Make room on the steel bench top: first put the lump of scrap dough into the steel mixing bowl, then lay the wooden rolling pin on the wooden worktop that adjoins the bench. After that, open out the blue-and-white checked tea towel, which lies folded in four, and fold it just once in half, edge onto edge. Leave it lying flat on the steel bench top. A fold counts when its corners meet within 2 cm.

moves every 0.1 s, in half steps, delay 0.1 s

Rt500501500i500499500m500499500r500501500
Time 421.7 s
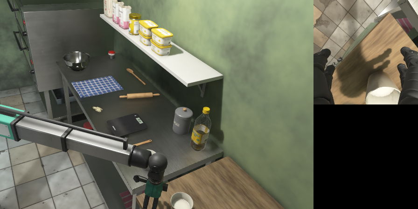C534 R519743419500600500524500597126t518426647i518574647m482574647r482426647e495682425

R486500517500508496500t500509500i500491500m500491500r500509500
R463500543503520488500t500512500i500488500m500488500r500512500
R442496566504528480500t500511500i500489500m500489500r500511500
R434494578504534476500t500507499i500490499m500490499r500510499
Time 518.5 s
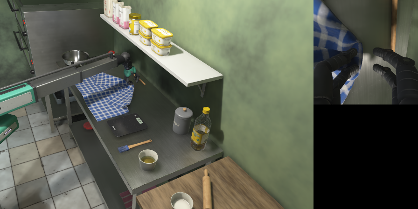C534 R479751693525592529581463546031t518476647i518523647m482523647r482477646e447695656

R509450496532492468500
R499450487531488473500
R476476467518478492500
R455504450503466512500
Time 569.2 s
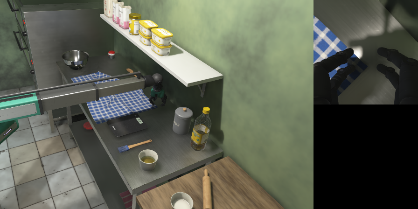C534 R527751627511591540598497479044t518470647i518530647m482530646r482470647e498695592

R463458501539486500500
R436464514532478503500
R410472525522474505500
R398478531517472503500
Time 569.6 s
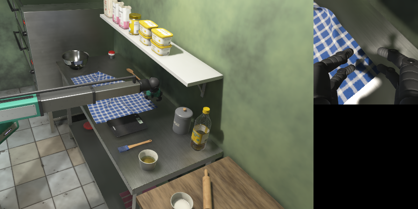C534 R515743629503577563600502492044t518470647i518530647m482530646r482470647e492695579

R396482532512472503500
R396484532512472503500
R394482533512472503500
R396478532513474505500
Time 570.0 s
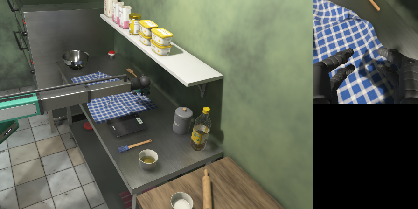C534 R491738637487571570599504514044t518470647i518530647m482530646r482470647e479695581

R399478533514474502500
R397484540511476500500
R400492545505476498500
R405504556500478496500
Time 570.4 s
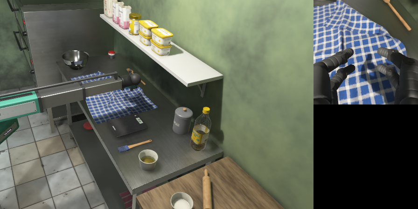C534 R467734645473564572594502533044t518470647i518530647m482530646r482470647e465695586

R410514563493480494500
R409518565490478493500
R412518566490478492500
R412518566491480491500
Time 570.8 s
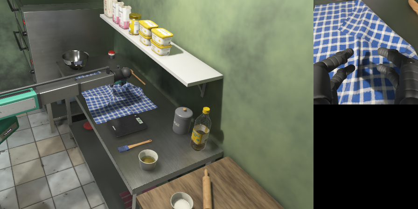C534 R446738659465569563588500548044t518470647i518530647m482530646r482470647e450695601

R412516566490478493500
R412516566490478493500
R412516566490478493500
R411512565491478495500
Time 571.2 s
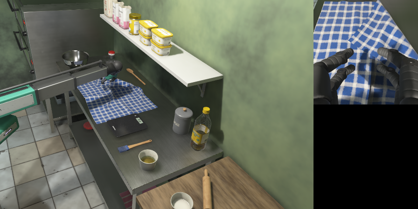C534 R426742673460576552578499562044t518470647i518530647m482530646r482470647e436695621

R416510562494478496500
R433508550495482498500
R450504536495488498500
R476502520497494499500
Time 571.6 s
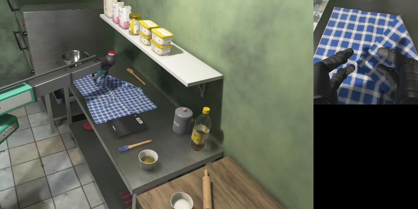C534 R409744685455579541568500573044t518470647i518530647m482530646r482470647e423695639

hold
R502500499
hold
R500502500500500500500t500504500i500496500m500496500r500504500
R501514502492502493500t500504499i500494499m500495499r500505499
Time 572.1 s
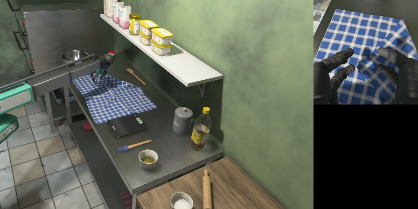C534 R407744687455580540567500574044t518470647i518530647m482530646r482470647e420695642

R501526506484504485500t500511497i500484495m500484496r500516496
R498530510481504478500t500503499i500496499m500497499r500504499
R498530510479504477500t500498501i500503501m500502501r500498501
R499524507479504479500
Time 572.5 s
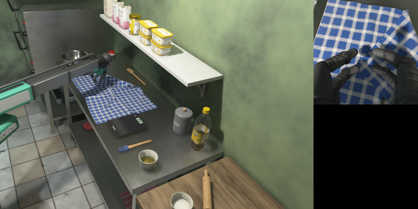C534 R408749688464587533569500573025t518478645i518519644m482520644r482480644e415695647

R501518506484504483500r500496501
R501510502491502491500
hold
hold
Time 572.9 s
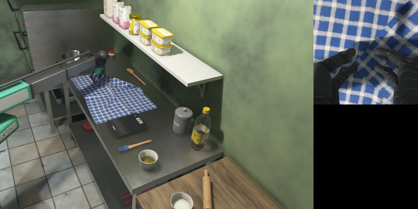C534 R408753689476594523571500571035t518474646i518525646m482525646r482475646e409695653

hold
R501502502
R501508502
R500512500
hold
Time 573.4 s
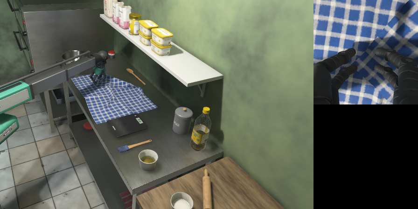C534 R408754689476594523570500571035t518474646i518525646m482525646r482474646e409696654

hold
hold
R500502500
R500506500
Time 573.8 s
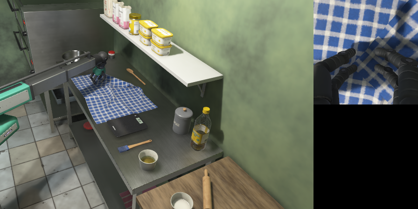C534 R408755689476594523570500571035t518474646i518525646m482525646r482474646e409697653

R500508500
hold
hold
hold
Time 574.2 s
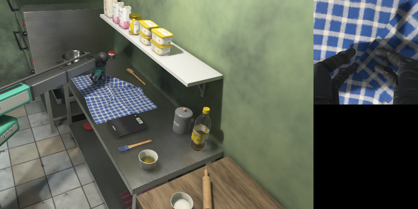C534 R408756689476594523570500571035t518474646i518525646m482525646r482474646e409698653

Rm500501501
R498502501
Rr500499501
hold
Rm500501501
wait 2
R502502504t500505500i500496500m500496501r500504501
R504502505
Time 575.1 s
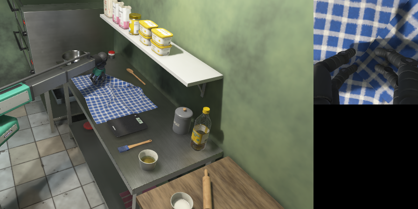C534 R408756689477594523570500571035t518474646i518525646m482526646r482475646e409698654

R504502505t500505500i500496500m500495500r500505500
R504502505t500501500i500499500m500498500r500502500
R505502506t500503499i500495499m500495499r500506499
Rt500502500i500498500m500498500r500503500
